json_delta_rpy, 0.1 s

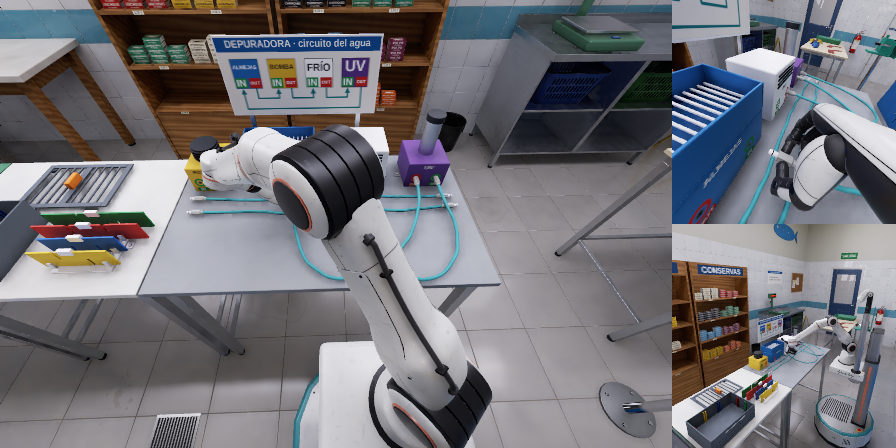R 636 271 56, 42 2 -91, 5 -100 0, 4, tips 24 48 154, 26 82 157, 9 64 89, -14 61 79, -31 59 72. Base. Head -2 52. Camera 17 155 688, 62 -2 -79, -3 -100 0

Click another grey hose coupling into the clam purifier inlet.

{"arm": {"position": {"x": 6.5, "y": -3.1, "z": -5.4}, "rotation": {"roll": 0.0, "pitch": 1.0, "yaw": -0.7}, "grip": 0.00}}
